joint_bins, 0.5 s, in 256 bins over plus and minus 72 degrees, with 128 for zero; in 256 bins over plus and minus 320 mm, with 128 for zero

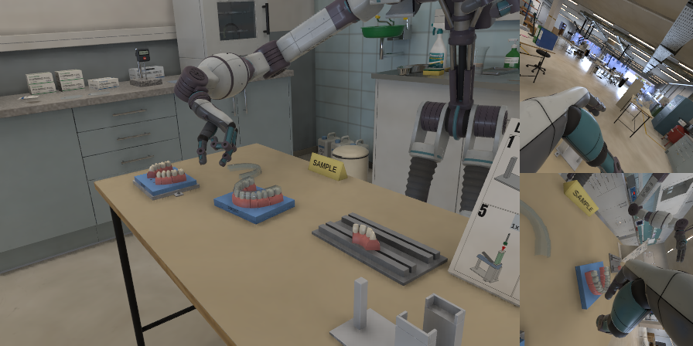R joints 36 59 -23 87 109 -65 -125, 678 -420 113, 61 21 -77, -33 94 0, 22, tips 21 29 153, 22 88 155, 9 55 93. L joints 40 33 0 124 45 -66 77, 715 220 463, 43 -81 -40, -89 -45 -5, 119, tips 21 13 152, 30 -130 154, 6 -130 154. Torso joints 527. Camera 1411 376 449, -71 -61 -34, -64 77 -6

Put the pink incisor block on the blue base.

147 110 112 129 118 112 126 47 128 128 128 128 128 128 128 128 128 128 128 128 128 128 128 128 255 128 128 128 128 128 128 128 128 128 128
